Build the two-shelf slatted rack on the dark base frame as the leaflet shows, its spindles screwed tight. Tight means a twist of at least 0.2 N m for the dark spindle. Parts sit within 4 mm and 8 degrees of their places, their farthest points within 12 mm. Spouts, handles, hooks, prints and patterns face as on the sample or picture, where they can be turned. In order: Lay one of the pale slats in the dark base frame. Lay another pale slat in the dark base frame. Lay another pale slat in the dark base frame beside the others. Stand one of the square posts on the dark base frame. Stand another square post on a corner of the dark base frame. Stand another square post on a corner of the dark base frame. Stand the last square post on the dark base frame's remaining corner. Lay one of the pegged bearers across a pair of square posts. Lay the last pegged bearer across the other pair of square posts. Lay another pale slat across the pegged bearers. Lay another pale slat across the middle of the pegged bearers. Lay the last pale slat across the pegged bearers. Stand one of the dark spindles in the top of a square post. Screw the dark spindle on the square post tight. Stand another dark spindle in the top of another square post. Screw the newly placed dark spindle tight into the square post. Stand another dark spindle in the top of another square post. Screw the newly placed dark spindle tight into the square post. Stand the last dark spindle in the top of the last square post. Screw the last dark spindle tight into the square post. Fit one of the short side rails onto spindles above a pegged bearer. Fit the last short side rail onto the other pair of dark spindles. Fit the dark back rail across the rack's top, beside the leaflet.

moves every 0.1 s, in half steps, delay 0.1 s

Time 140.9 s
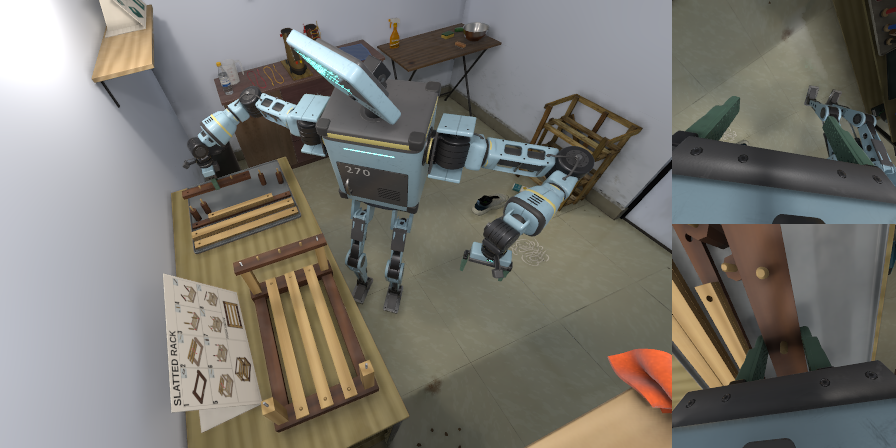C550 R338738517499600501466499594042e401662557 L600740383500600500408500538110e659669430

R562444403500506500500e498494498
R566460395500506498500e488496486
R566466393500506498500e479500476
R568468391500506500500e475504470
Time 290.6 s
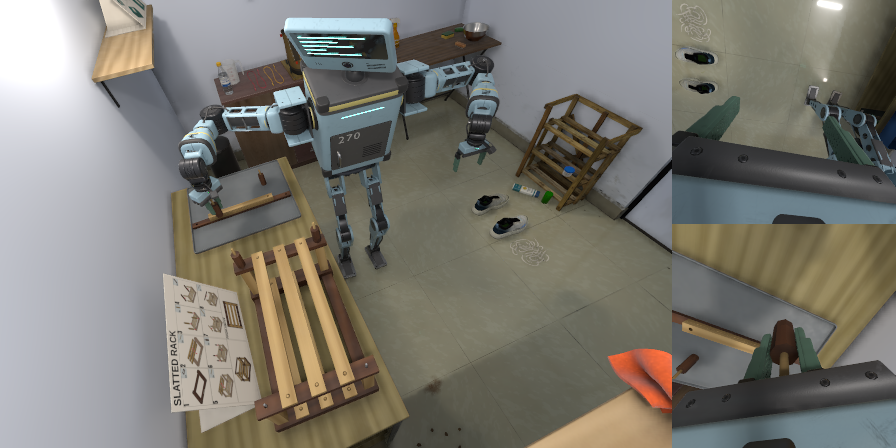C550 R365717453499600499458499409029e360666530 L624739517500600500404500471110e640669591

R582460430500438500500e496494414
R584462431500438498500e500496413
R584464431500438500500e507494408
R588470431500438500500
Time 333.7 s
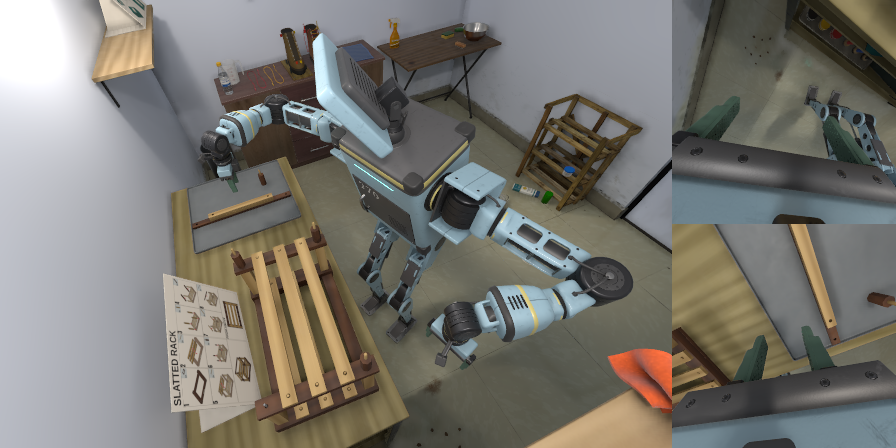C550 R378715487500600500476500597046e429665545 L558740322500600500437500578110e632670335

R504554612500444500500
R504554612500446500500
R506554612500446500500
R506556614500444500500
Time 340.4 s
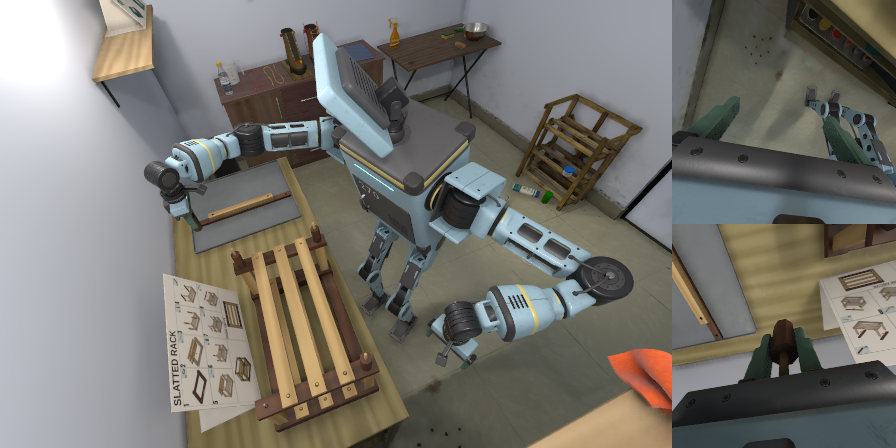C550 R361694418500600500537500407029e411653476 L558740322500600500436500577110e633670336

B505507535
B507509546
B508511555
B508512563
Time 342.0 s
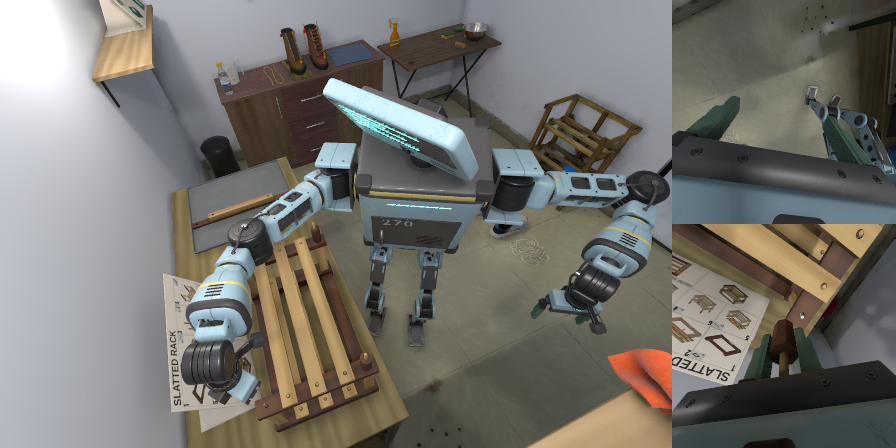C550 R432694288500600500588500453029e432653366 L644740343500600500402500518110e691670401

hold
hold
hold
hold
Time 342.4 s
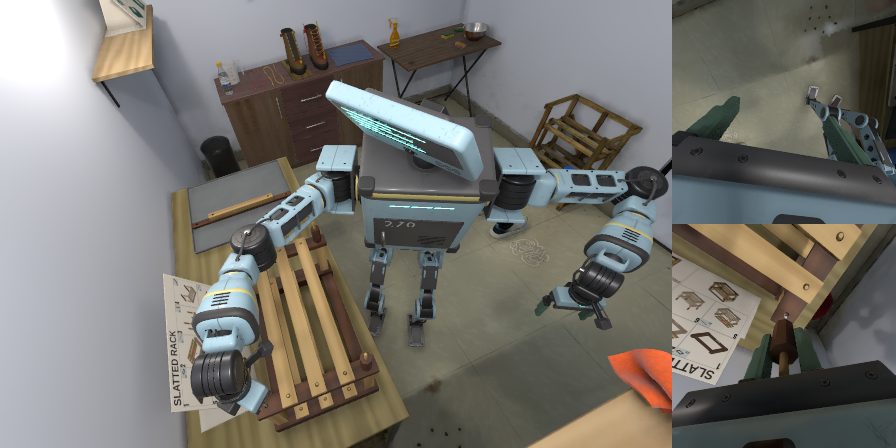C550 R435694285500600500589500455029e435653361 L646740345500600500401500515110e693670405

hold
hold
hold
hold
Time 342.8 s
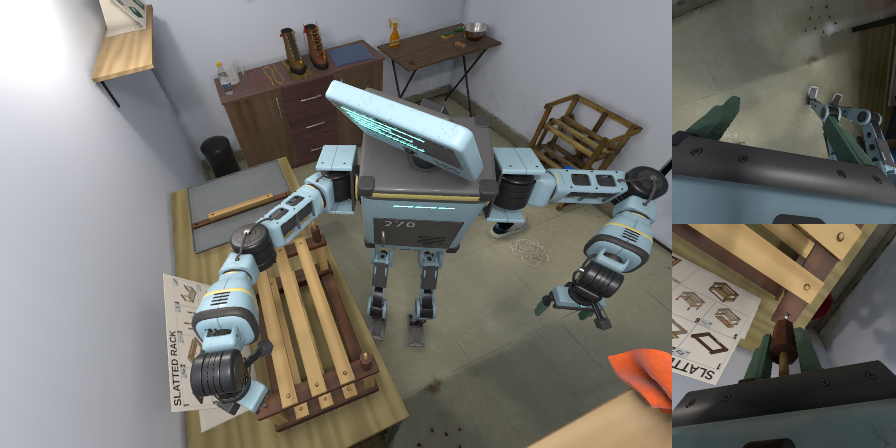C550 R435694285500600500589500455029e434653361 L646740345500600500401500515110e693670405

R502514500
R504528499
R502536498500502498500
R502532498
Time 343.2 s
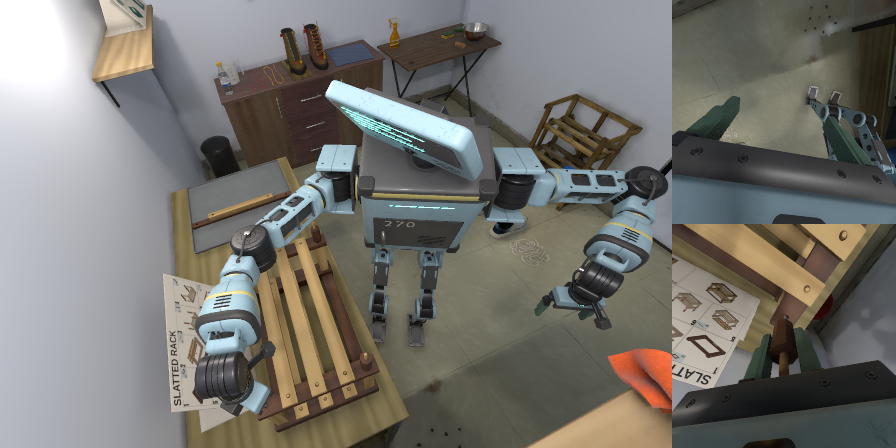C550 R436698285500600500589500455029e434655361 L646740345500600500401500515110e693670405

R502530500
R502526500498500500500
R500520500
R498518500
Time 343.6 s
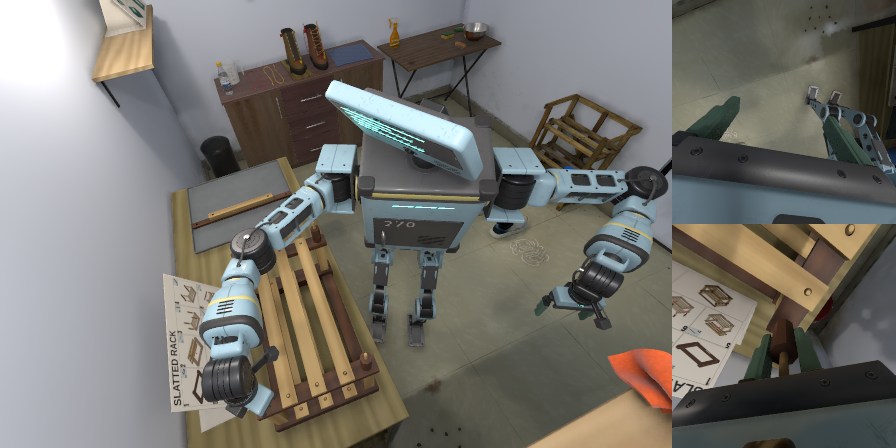C550 R436705285501600499589499454029e433659362 L646740345500600500401500515110e693670405

R500518500
R500518500
R500510500
R500506500
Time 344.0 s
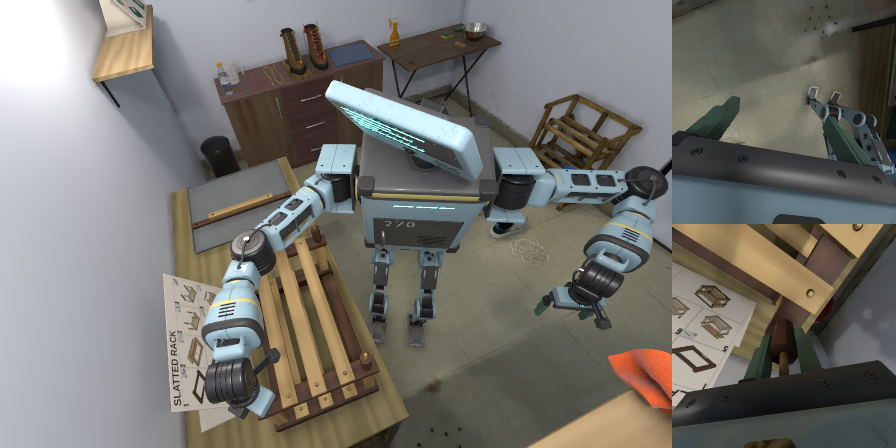C550 R436708285501600499589499454029e432661362 L646740345500600500401500515110e693670405

hold
hold
R500506500500546500500
R500506500500592500500e500500500
R500506500500608500500
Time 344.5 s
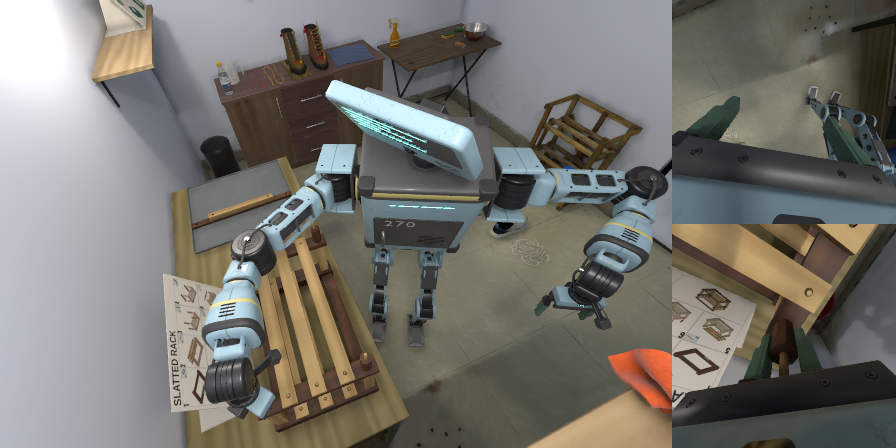C550 R436708285501600499576499435029e432660362 L646740345500600500401500515110e693669405

R500506500500610498500
R500506500500612498500
R500506500500612500500e498498502
R500506500500612500500
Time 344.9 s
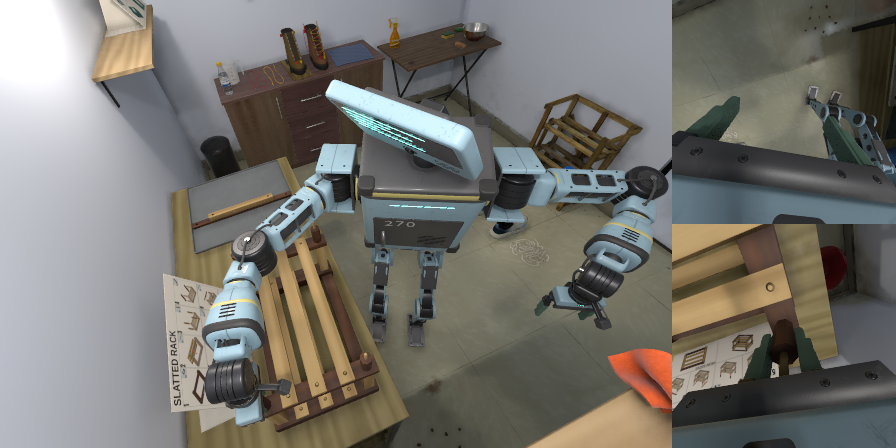C550 R436708285501600500515499401029e433661362 L646740345500600500401500515110e693669405

R500506500498612500500
R500506500498612500500
R498506500500612500500e500500502
R498506500498612500500
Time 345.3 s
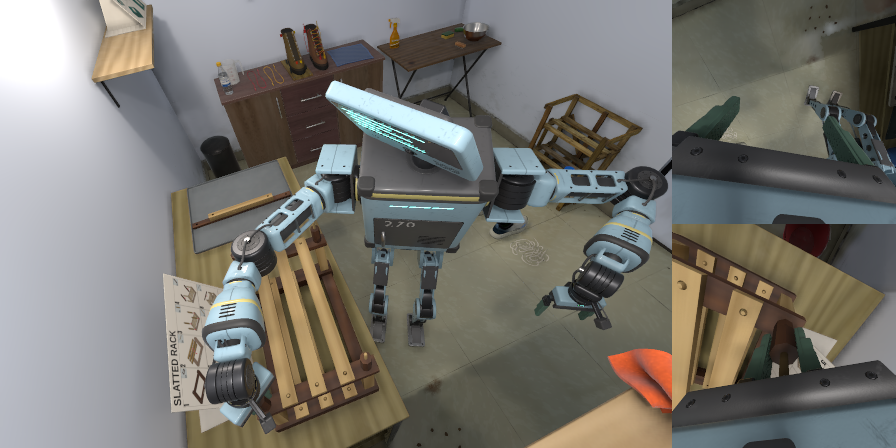C550 R436708285501600500438500422029e432661362 L646740345500600500401500515110e693670405

R498506500498610500500
R498506500500612500500
R500506500500612500500e500500500
R500506500500612500500
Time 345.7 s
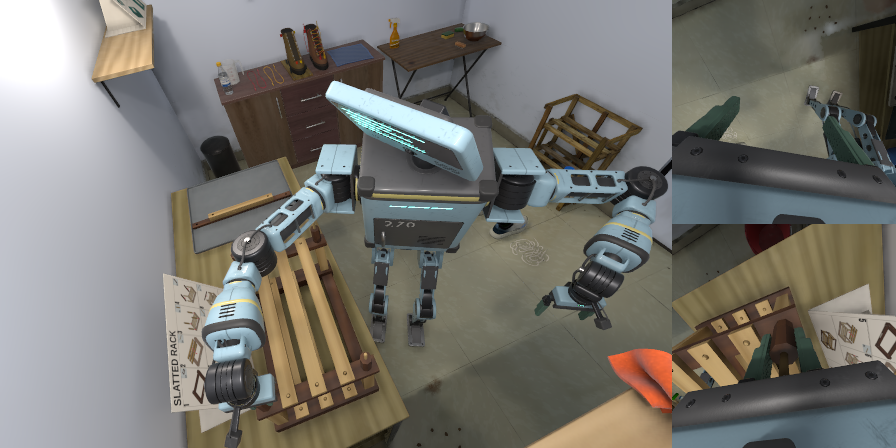C550 R436708285501600500400501492029e433661361 L646740345500600500401500515110e693670405

R498506500500612500500
R498506500500612500500
R498506500500612500500e500500502
R498506500500612500500
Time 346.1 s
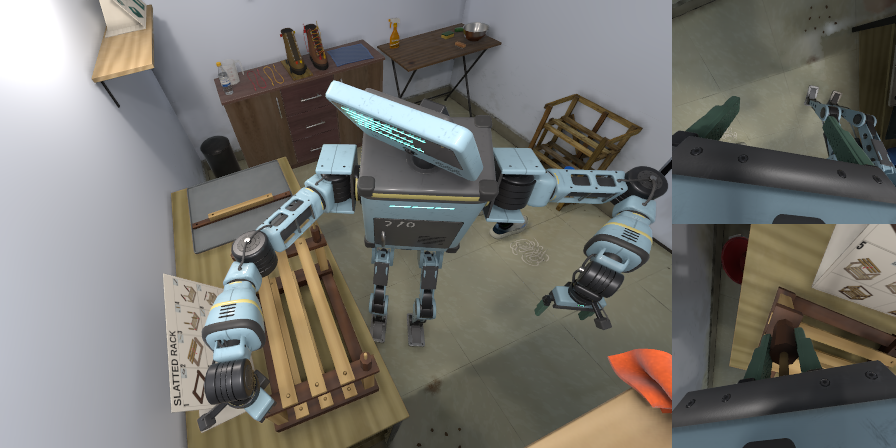C550 R436708285501600500427501568029e433662361 L646740345500600500401500515110e693670405

R498506500500612500500
R500506500500612500500
R500504500500612500500e498500502
R498504500500612500500
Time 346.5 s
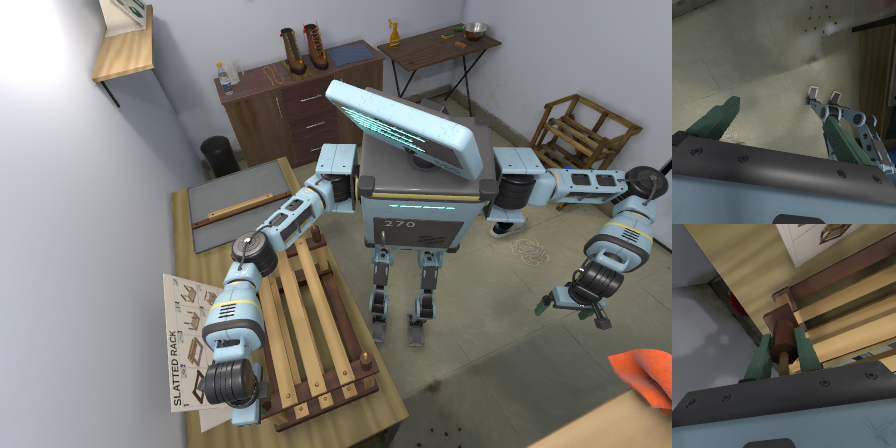C550 R436708285501600500511500599029e433661361 L646740345500600500401500515110e693669405

R498506500500612500500
R500506500500612500500
R500504500500604500500e498498502
R500504500500566500500
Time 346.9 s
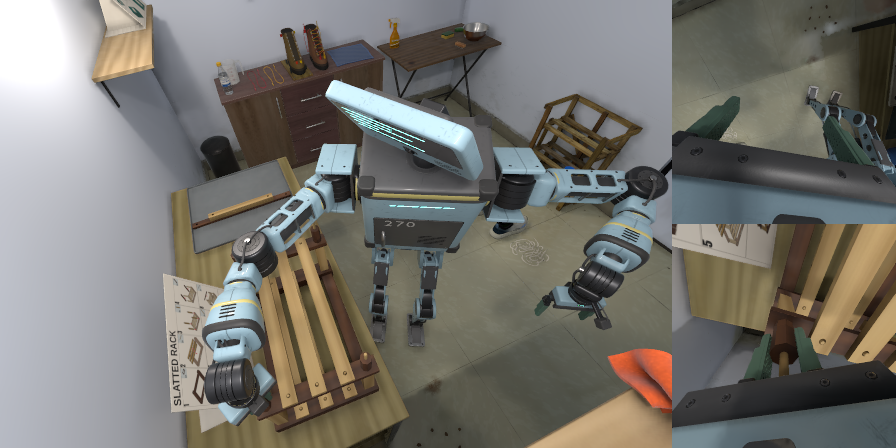C550 R436708285501600499574500567029e433662361 L646740345500600500401500515110e693669405

hold
hold
hold
R500500500
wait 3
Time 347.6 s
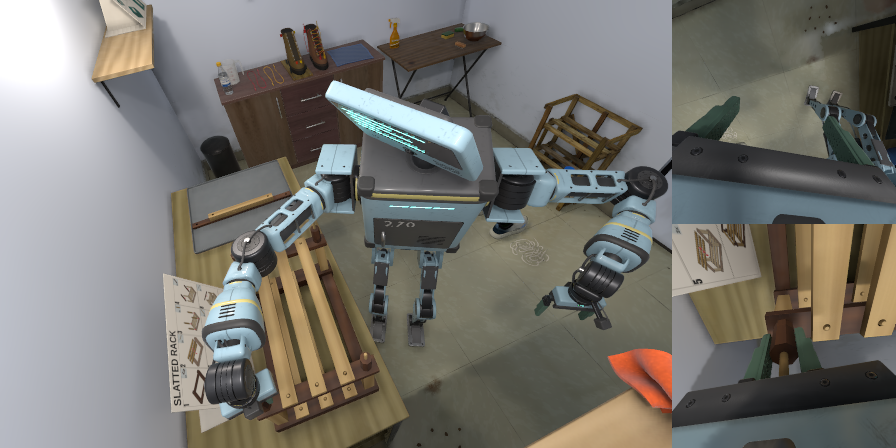C550 R436708285501600499590499543029e432661362 L646740345500600500401500515110e693670405

R500500500500500500510
hold
hold
hold
R500502500500482500500
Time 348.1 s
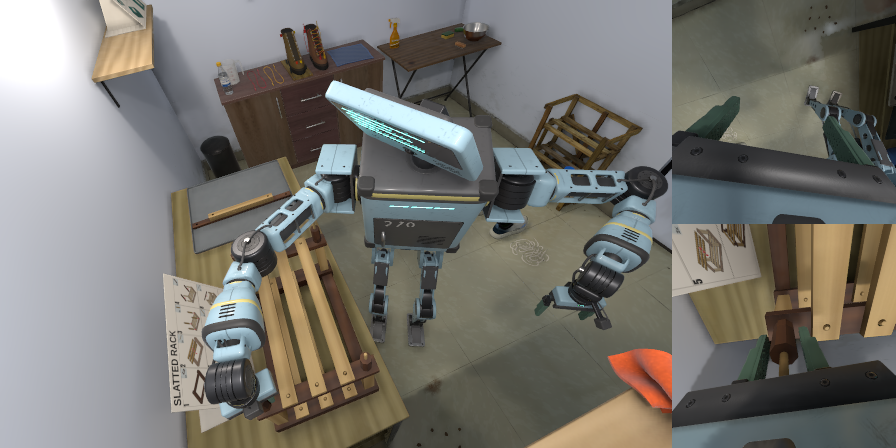C550 R436708285501600499590499543039e432661362 L646740345500600500401500515110e693670405

R500504500500440500500
R500504502500404502500
R500502502500390502500
R500502500502386500500e502496498
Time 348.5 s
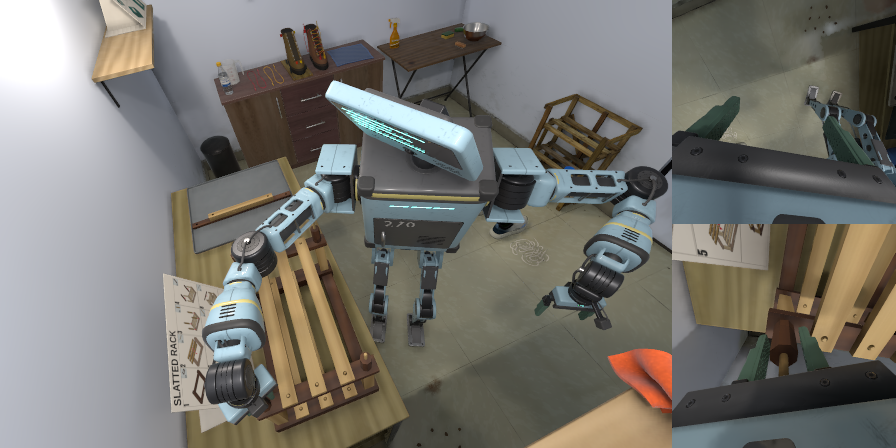C550 R436709285501600499566500575039e432662362 L646740345500600500401500515110e693670405

R500502500502388500500
R500500500500388502500
R500500500500386500500
R498500500502386500500e504496499
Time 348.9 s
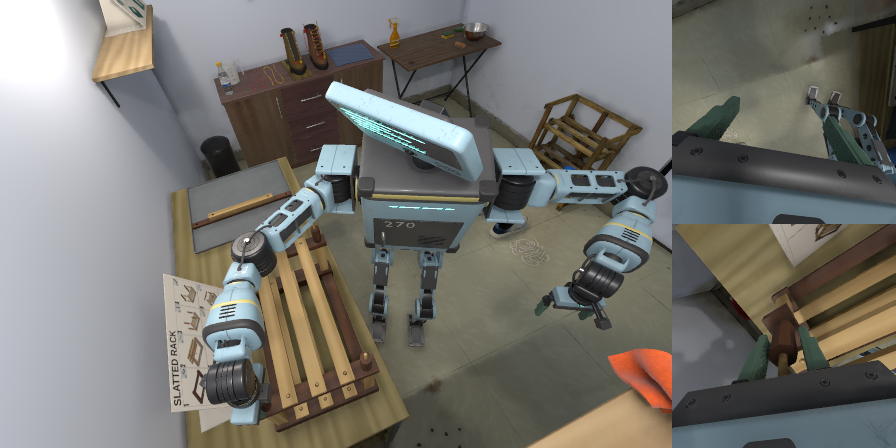C550 R436709285501600499488501599039e432662362 L646740345500600500401500515110e693670405

R500500500500386502500
R500500500500386502500
R500502500502388500500
R500500500502388500500e502494498
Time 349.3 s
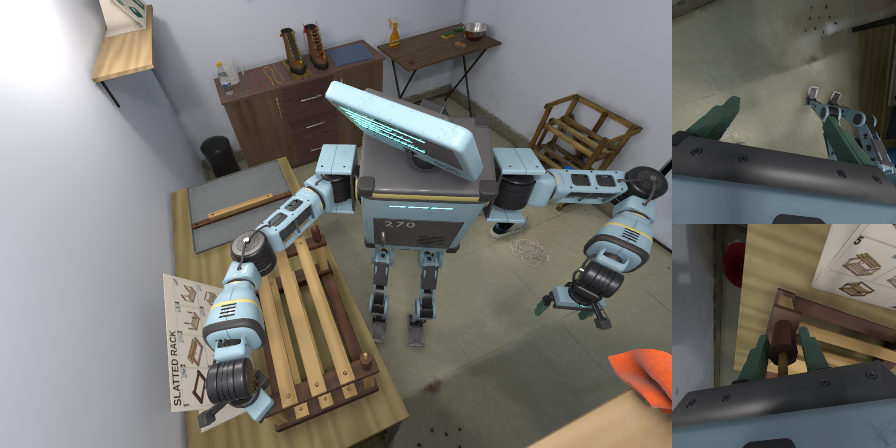C550 R436709285500600499418501557039e432662362 L646740345500600500401500515110e693670405

R500500500500388500500
R500500500500386500500
R500502500500386502500
R500500500500388502500e500496500
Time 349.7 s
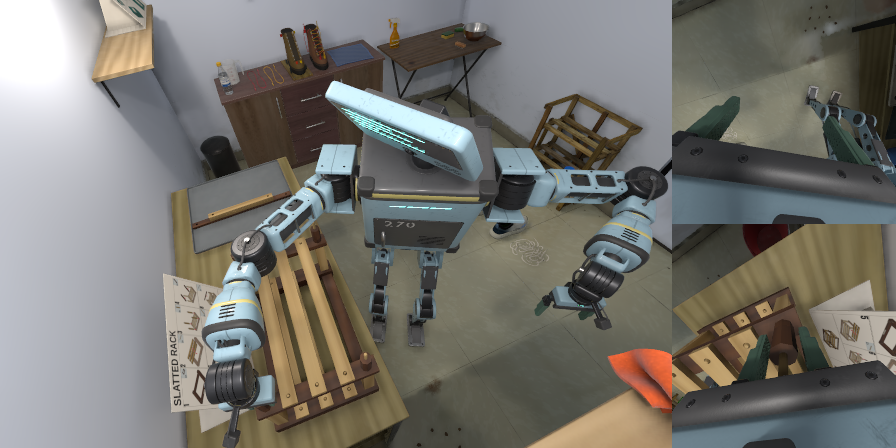C550 R436709285501600500403501476039e432661362 L646740345500600500401500515110e693670405

R500500500502388500500
R500498500502388500500
R500504500500386502500
R500500500500386502500e495496503
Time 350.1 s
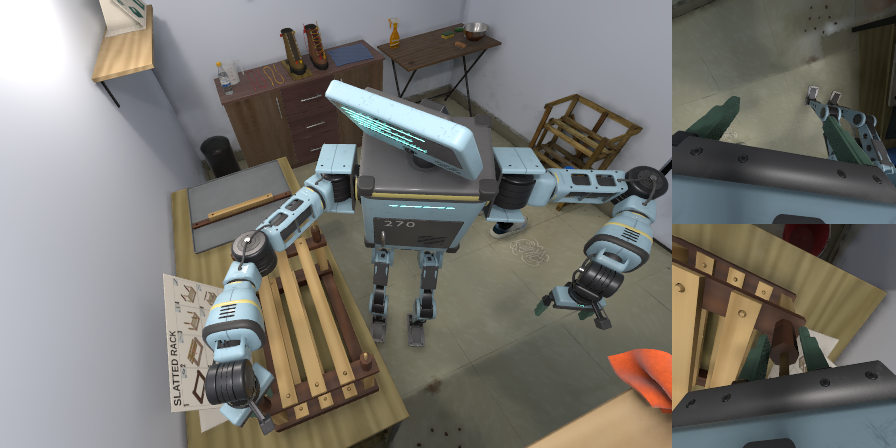C550 R436709285501600500463500407039e432661362 L646740345500600500401500515110e693669405

R500500500500386500500
R500498500500386500500
R500500500500388500500
R500502500500388502500e500496500
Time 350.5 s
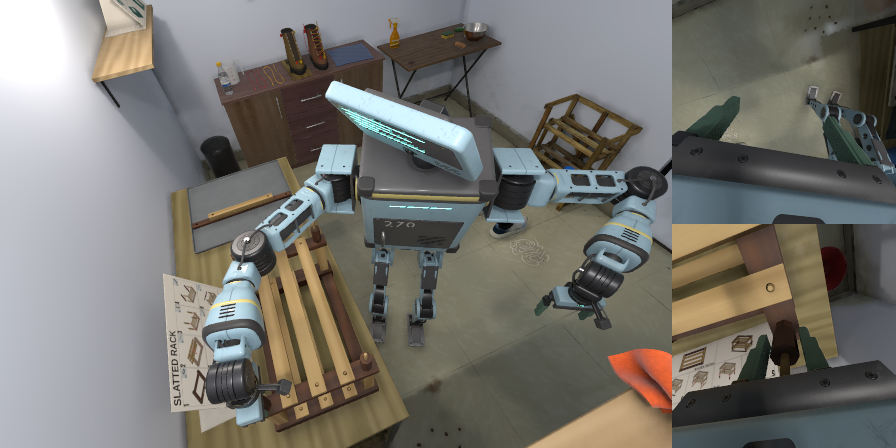C550 R436709285501600499545499411039e432661362 L646740345500600500401500515110e693670405

R500500500500386502500
R500498500500404500486
R500504500502448500500
hold
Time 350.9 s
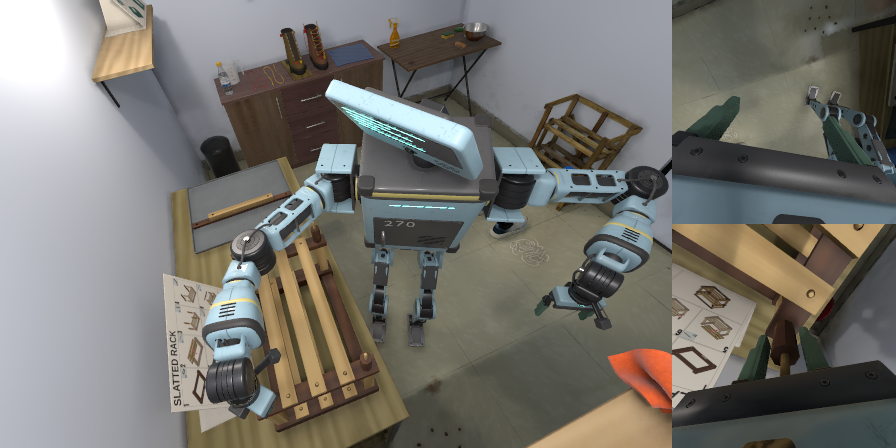C550 R436709285501600499593499464029e432661362 L646740345500600500401500515110e693669405

hold
R500498500500518500500
R500500500498562500500
R500500500498598500500e496496501
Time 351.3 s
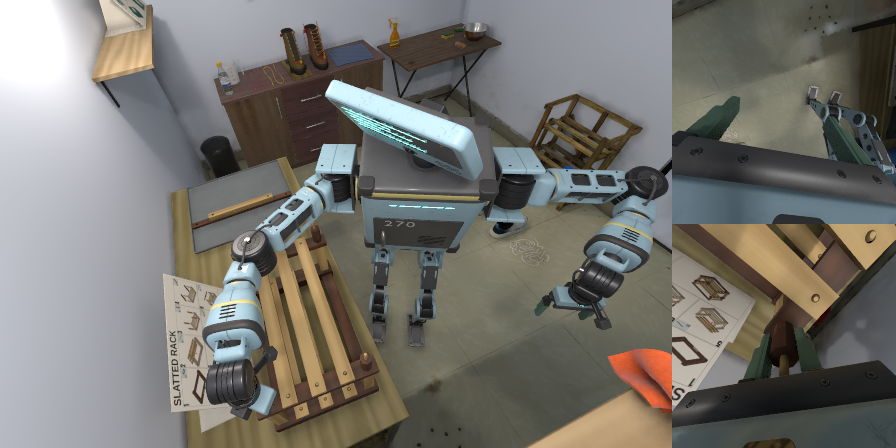C550 R436709285501600500593499462029e433661362 L646740345500600500401500515110e693669405

R500500500500610500500
R498500500500612500500
R498500500498614500500
R498500500500614500500e500498502
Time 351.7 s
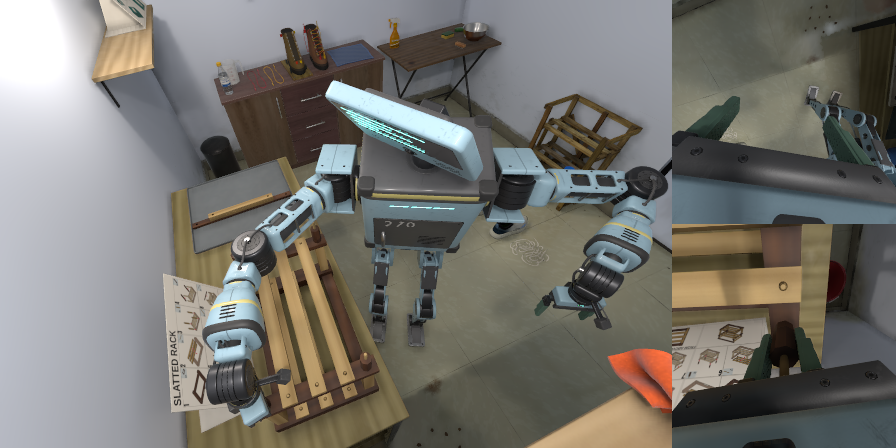C550 R436709285501600500540499408029e432661362 L646740345500600500401500515110e693670405

R500500500500612500500
R500500500500612500500
R500500500500612500500
R498500500500614500500e502496502
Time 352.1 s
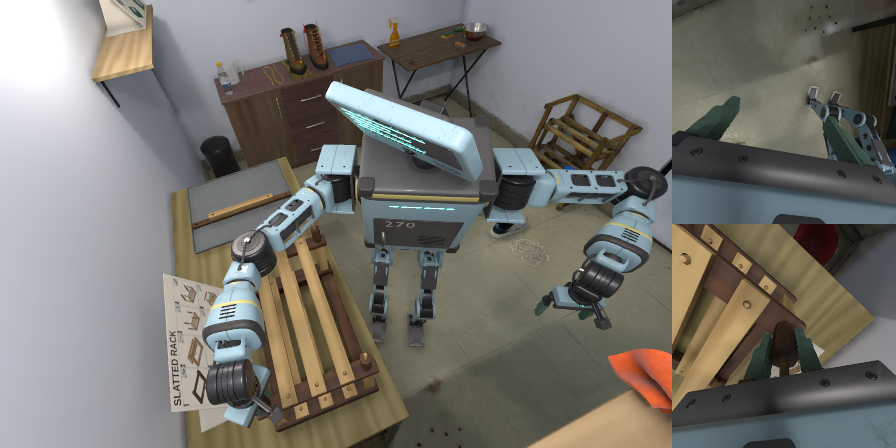C550 R436709285501600500457500410029e432661362 L646740345500600500401500515110e693670405

R500500502500614500500
R500500502500612500500
R500500502500612500500
R500500502500614500500e498498502
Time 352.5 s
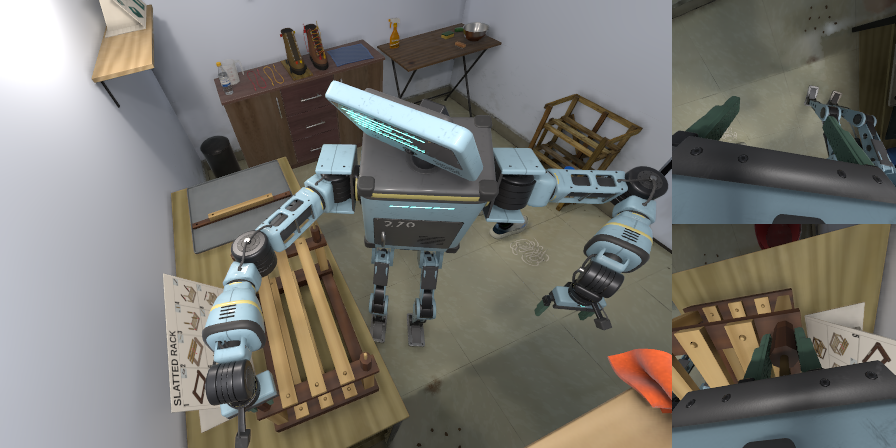C550 R436709285501600500404501472029e433661362 L646740345500600500401500515110e693670405

R500500502500614500500
R500500502500614500500
R500500500500614500500
R500500500500612500500e500498500
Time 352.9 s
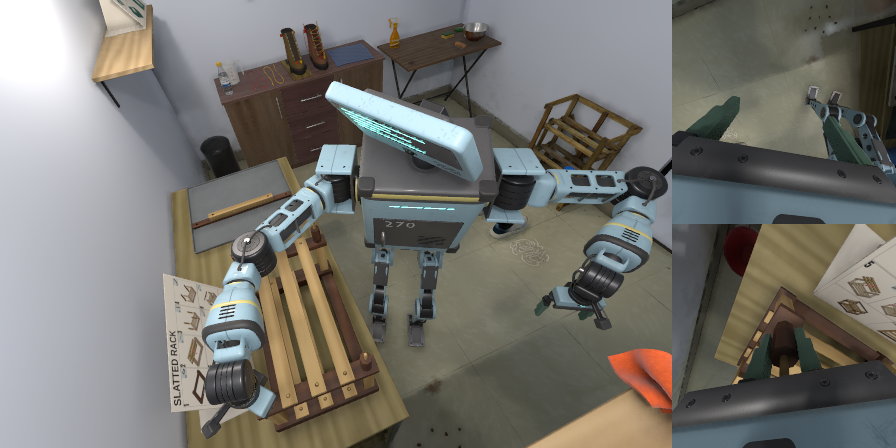C550 R436709285501600500416501554029e432662362 L646740345500600500401500515110e693670405

R500500500500612500500
R500500500500614500500
R500500500500614500500
R500500500500614500500e500496502
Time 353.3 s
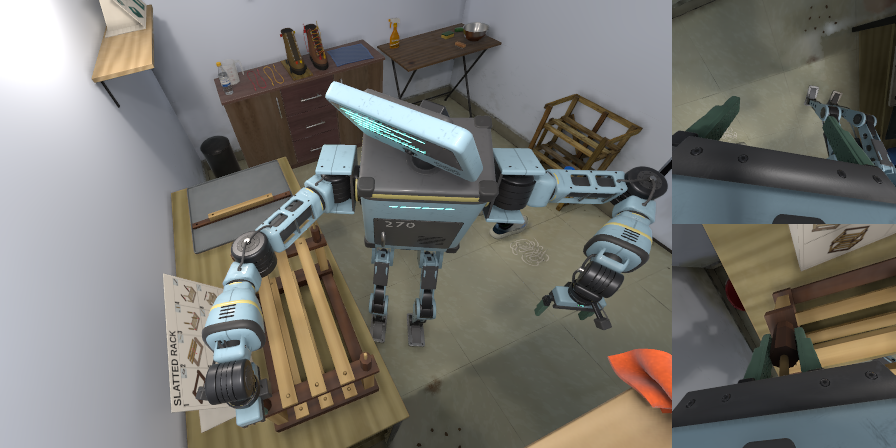C550 R436709285501600500494500600029e432662362 L646740345500600500401500515110e693670405

R500500500500614500500
R500500500500612500500
R500500500500612500500
R500498500500596500500
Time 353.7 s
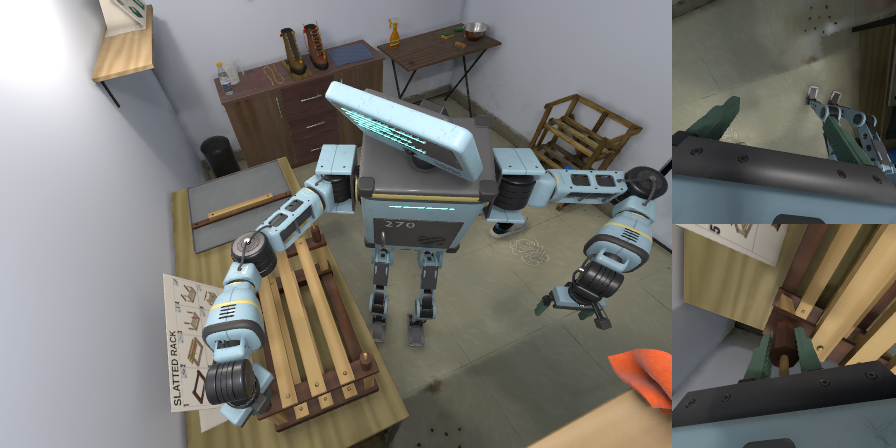C550 R436709285501600500571499571029e432662362 L646740345500600500401500515110e693670405

R500498500500552500500
R500498500500516500500
hold
hold
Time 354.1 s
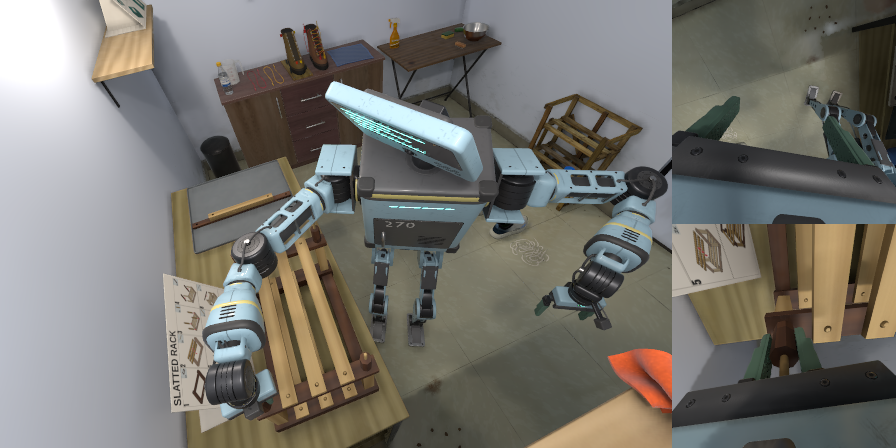C550 R436709285501600500590499543029e432663362 L646740345500600500401500515110e693670405

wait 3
R502496500
hold
hold
R500498500500500500510
R500498500500500500509
hold
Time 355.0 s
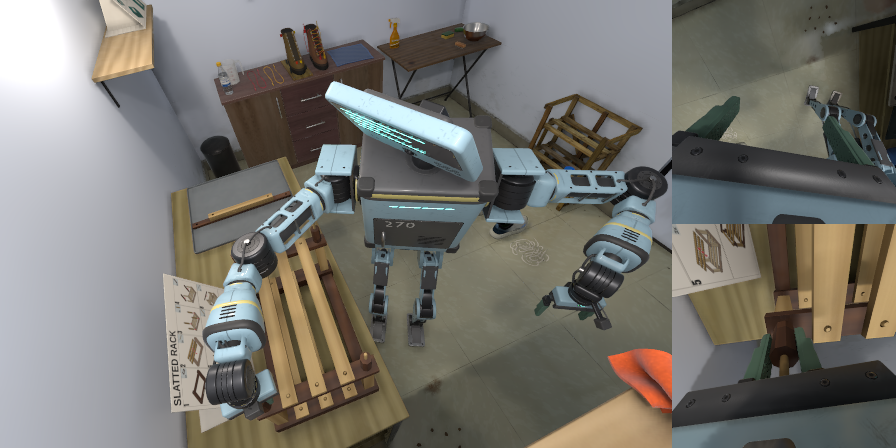C550 R436709285501600500590499543039e432662361 L646739345500600500401500515110e693670405

hold
R500502502500496500500
R500500502500462500500e498492502
R500500500500418500500
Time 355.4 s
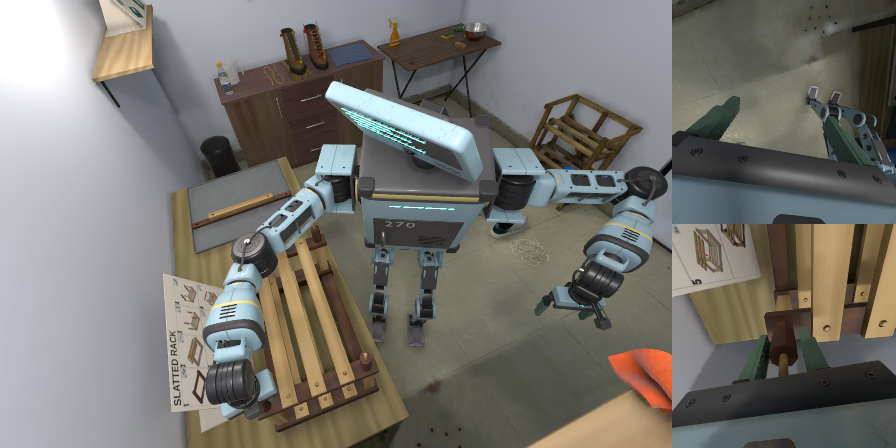C550 R436709285501600500590499544038e432663362 L646740345500600500401500515110e693670405

R500498500500394502500
R500502500500388502500
R500500500500388500500
R500500500502386500500e502494498
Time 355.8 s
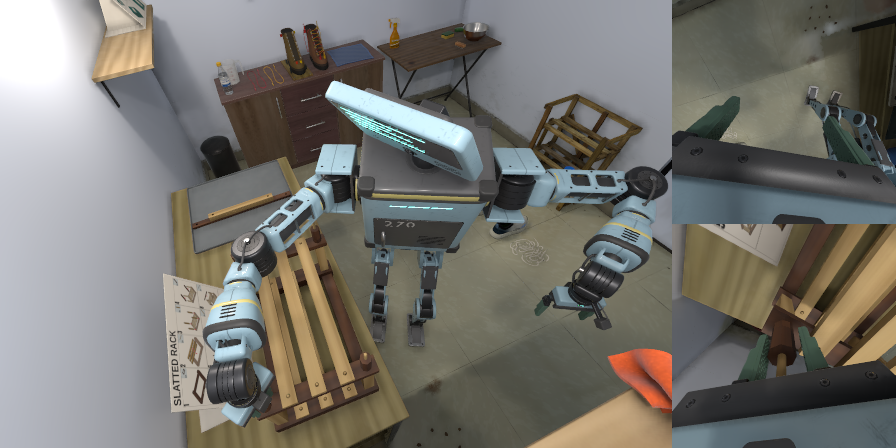C550 R436709285501600499540500592038e432662362 L646740345500600500401500515110e693670405

R500500500502386502500
R500498500500388502500
R500500500500388500500
R498500500502388500500e502496500
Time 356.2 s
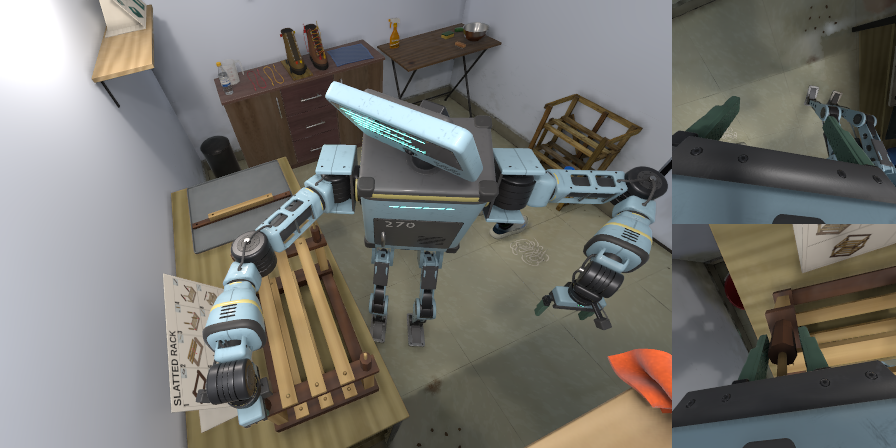C550 R436709285500600500457501590038e432662362 L646740345500600500401500515110e693670405

R500500500502386500500
R502498500500386500500
R500500500500388500500
R498500500500388502500e500494502
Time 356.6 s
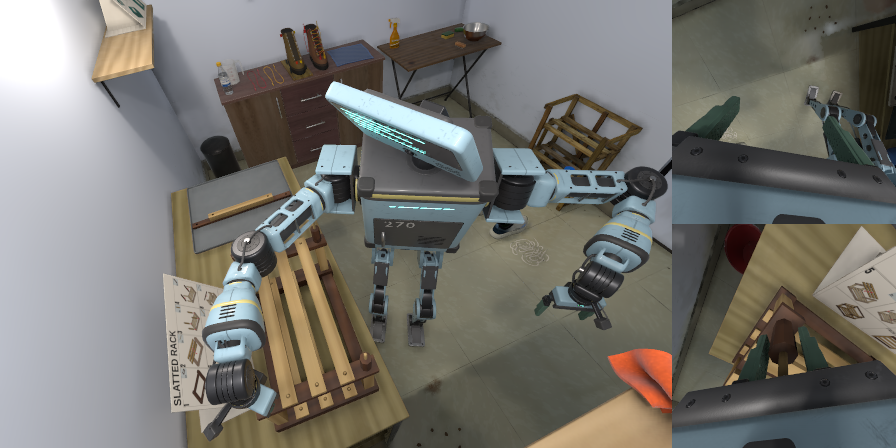C550 R436709285501600500404501528038e432662362 L646740345500600500401500515110e693670405

R500502500500388502500
R500500500500386500500
R500502500502388500500
R500498500500388502500
